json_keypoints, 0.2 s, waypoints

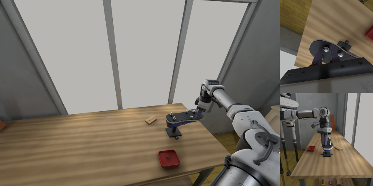R 833 -262 181, 0 -1 -100, -89 46 0, 25. Base. Camera 258 20 630, 85 20 -49, 23 -97 0
{"arm": {"points": [833.1, -261.5, 300.7, 853.1, -272.5, 180.8, 813.3, -252.1, 180.6]}, "base": [0.0, 0.0, 0.000]}

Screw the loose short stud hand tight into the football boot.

{"arm": {"points": [833.8, -261.2, 300.8, 855.7, -261.8, 180.7, 811.0, -262.7, 180.9]}, "base": [-0.1, -0.1, 0.000]}
